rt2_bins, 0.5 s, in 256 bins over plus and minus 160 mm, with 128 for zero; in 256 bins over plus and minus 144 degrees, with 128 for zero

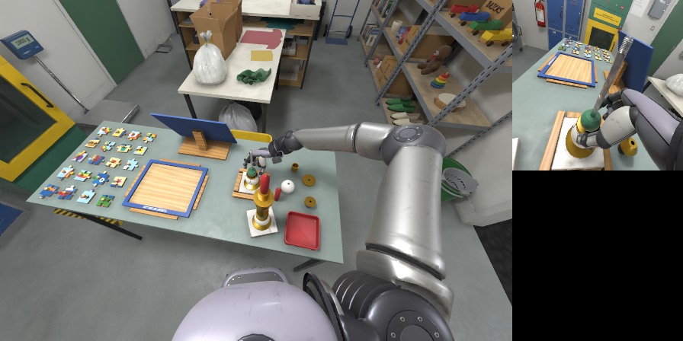R 492 -27 116, -37 34 -87, 67 74 0, 34, tips 13 7 105, 13 71 105, 5 36 62, -8 34 55. Base. Head -5 57. Camera 121 -8 679, 55 -5 -84, -9 -100 0

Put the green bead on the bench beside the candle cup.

0 128 128 128 128 128 128 238 128 139 128 128 116 128 128 128 128 128 128 128 128 128 128 128 128
